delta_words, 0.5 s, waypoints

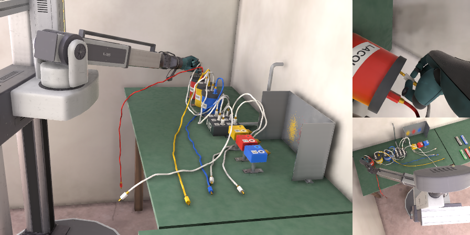R 171 572 2076, 96 24 -14, 15 0 99, 0, tips 21 36 105, 19 56 103, 7 32 69, -8 29 64, -17 31 57. Base. Camera 1518, 2 38 93, 100 -5 0

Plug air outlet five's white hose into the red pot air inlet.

R down 2 tipaway 0 open 1t503517489i503485488m500500500r500500499l501500501 B500500500
